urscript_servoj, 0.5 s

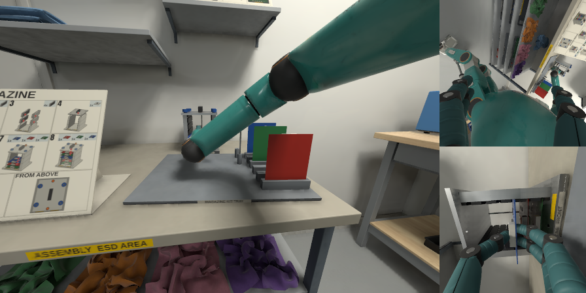R joints 79 53 -102 72 0 -78 -51, 682 -464 92, 74 -67 -4, -3 3 -100, 6, tips 0 -11 144, 12 11 146, -12 11 146. L joints -53 30 52 131 -61 87 -59, 94 362 85, 40 -71 -58, 61 -27 75, 126, tips 0 75 145, 12 -74 147, -12 -74 147. Torso joints 478. Base. Head -46 16. Camera 173 -67 229, 67 -69 -28, -72 -70 0
servoj([1.3714, 0.9280, -1.7831, 1.2564, -0.0059, -1.3639, -0.8897]) # right
rq_move(243) # right
set_thumb([0.000, -0.011, 0.144]) # right
set_index([0.012, 0.011, 0.146]) # right
set_middle([-0.012, 0.011, 0.146]) # right
servoj([-0.9247, 0.5281, 0.9103, 2.2944, -1.0576, 1.5152, -1.0308]) # left
rq_move(0) # left
set_thumb([0.000, 0.075, 0.145]) # left
set_index([0.012, -0.074, 0.147]) # left
set_middle([-0.012, -0.074, 0.147]) # left
set_torso([0.478])
set_base([0.000, 0.000, 0.0000])
set_head([-0.8011, 0.2804])

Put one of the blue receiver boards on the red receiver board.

servoj([1.3697, 0.9335, -1.7823, 1.2923, -0.0092, -1.3950, -0.8888]) # right
rq_move(211) # right
set_thumb([0.000, -0.021, 0.145]) # right
set_index([0.012, 0.020, 0.147]) # right
set_middle([-0.012, 0.020, 0.146]) # right
